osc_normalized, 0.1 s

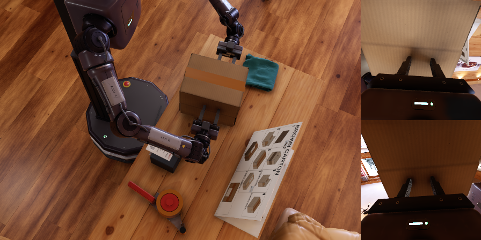R 514 -170 144, 1 100 0, -100 1 0, 50. L 516 51 143, -1 -100 0, 100 -1 0, 50. Base. Camera 593 -910 1624, -12 40 -91, 96 28 0

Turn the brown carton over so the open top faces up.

[-0.002, 0.001, 0.013, 0.000, 0.000, 0.000, 0.09, -0.001, 0.001, 0.014, 0.000, 0.000, 0.000, 0.09, 0.000, 0.000, 0.000]
